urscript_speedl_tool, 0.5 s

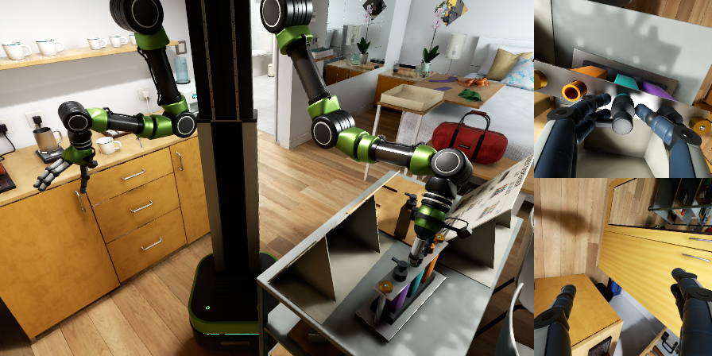R -645 546 823, -45 77 -46, -29 -61 -74, 126, tips 0 -75 146, 12 74 147, -12 74 147. L 374 581 563, 0 100 2, -63 2 -78, 32, tips 0 25 145, 12 -24 146, -12 -23 146. Base. Camera 744, 0 53 85, 100 0 0

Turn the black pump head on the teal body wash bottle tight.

speedl(in_tool([0.000, 0.000, 0.001, 0.00, 0.00, 0.00]), a=5) # right
rq_move(0) # right
set_thumb([0.000, 0.000, 0.000]) # right
set_index([0.000, 0.000, 0.000]) # right
set_middle([0.000, 0.000, 0.000]) # right
speedl(in_tool([0.002, 0.001, 0.000, -0.01, 0.00, -1.48]), a=5) # left
rq_move(205) # left
set_thumb([0.000, -0.005, 0.002]) # left
set_index([0.000, 0.009, 0.002]) # left
set_middle([0.000, 0.007, 0.002]) # left
set_base([0.000, 0.000, 0.000])
